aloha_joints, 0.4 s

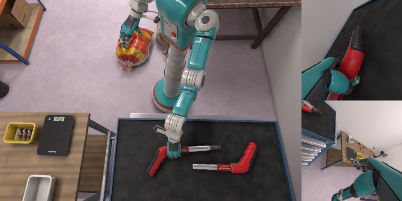R joints 122 17 -76 108 -94 104 -91, 301 17 1179, 0 0 -100, 100 0 0, 63, tips 10 -8 81, 14 69 82, 3 70 83, -8 70 80, -19 69 68. L joints 63 29 -1 45 1 -73 23, 465 385 977, 0 0 -100, -72 -70 0, 4, tips 12 -25 79, 13 -40 80, 3 -37 80, -8 -38 79, -19 -44 72. Torso joints 405. Camera 516 388 1685, -18 -28 -94, -73 68 -6
[1.100, 0.513, -0.011, 0.793, 0.023, -1.275, 0.410, 0.06, 0.012, -0.025, 0.079, 0.013, -0.040, 0.080, 0.003, -0.037, 0.080, -0.008, -0.038, 0.079, -0.019, -0.044, 0.072, 2.132, 0.297, -1.318, 1.884, -1.646, 1.813, -1.582, 1.00, 0.010, -0.008, 0.081, 0.014, 0.069, 0.082, 0.003, 0.070, 0.083, -0.008, 0.070, 0.080, -0.019, 0.069, 0.068, 0.405]

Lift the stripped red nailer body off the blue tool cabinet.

[1.222, 0.525, -0.029, 0.825, 0.011, -1.414, 0.370, 0.00, 0.015, -0.052, 0.061, 0.013, -0.024, 0.074, 0.003, -0.035, 0.079, -0.008, -0.037, 0.078, -0.017, -0.036, 0.070, 2.132, 0.298, -1.317, 1.887, -1.646, 1.814, -1.581, 1.00, 0.010, -0.008, 0.081, 0.014, 0.069, 0.082, 0.003, 0.070, 0.083, -0.008, 0.070, 0.080, -0.019, 0.069, 0.068, 0.405]
